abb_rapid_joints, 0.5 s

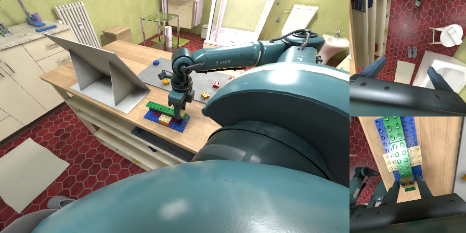R joints 63 88 -71 132 -96 85 28, 309 -343 67, 0 0 -100, 29 -96 0, 45. L joints 113 16 -98 30 -77 108 -150, 611 239 317, 0 0 -100, -25 97 0, 110. Torso joints 397. Base. Head -48 49. Camera 81 -58 462, 44 -48 -76, -74 -67 0
T_ROB_R: MoveAbsJ [63.5,87.6,-71.3,131.8,-95.9,84.9,27.7], vmax, fine, tool0;
T_ROB_R: g_MoveTo 44.9;
T_ROB_L: MoveAbsJ [113.0,15.7,-98.4,30.4,-77.0,107.8,-150.1], vmax, fine, tool0;
T_ROB_L: g_MoveTo 110.0;
Set_torso [397.3];
Set_base [0.0,0.0,0.0];
Set_head [-48.0,49.4];

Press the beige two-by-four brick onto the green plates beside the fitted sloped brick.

T_ROB_R: MoveAbsJ [66.8,87.8,-67.4,129.2,-90.5,90.0,20.2], vmax, fine, tool0;
T_ROB_R: g_MoveTo 47.2;
